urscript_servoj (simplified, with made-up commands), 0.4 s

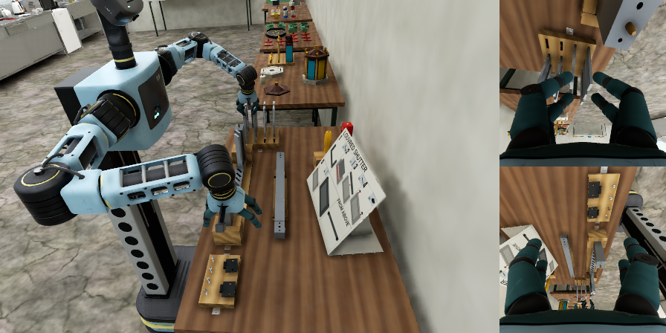R joints 123 90 -123 110 -73 83 20, 398 -364 340, 0 31 -95, -100 1 0, 112, tips 19 -66 131, 19 66 131, -19 66 131, -19 -66 131. L joints 99 79 -117 121 67 -95 55, 366 416 262, -8 43 -90, -98 -18 0, 27, tips 18 22 131, 19 -21 131, -19 -22 131, -19 22 131. Torso joints 802. Base. Camera 528 -900 892, -11 80 -59, 99 8 -8
right: servoj([2.1399, 1.5661, -2.1403, 1.9167, -1.2703, 1.4573, 0.3454])
right: rq_move(0)
right: set_thumb([0.019, -0.066, 0.131])
right: set_index([0.019, 0.066, 0.131])
right: set_middle([-0.019, 0.066, 0.131])
right: set_ring([-0.019, -0.066, 0.131])
left: servoj([1.7291, 1.3757, -2.0399, 2.1138, 1.1666, -1.6518, 0.9545])
left: rq_move(194)
left: set_thumb([0.018, 0.022, 0.131])
left: set_index([0.019, -0.021, 0.131])
left: set_middle([-0.019, -0.022, 0.131])
left: set_ring([-0.019, 0.022, 0.131])
set_torso([0.802])
set_base([0.000, 0.000, 0.0000])

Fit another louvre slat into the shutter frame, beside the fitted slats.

right: servoj([2.1392, 1.5639, -2.1409, 1.9148, -1.2703, 1.4565, 0.3451])
left: servoj([1.6605, 1.4872, -2.0690, 1.9633, 1.0076, -1.4326, 0.6043])
left: rq_move(193)
set_base([0.000, 0.000, -0.0001])
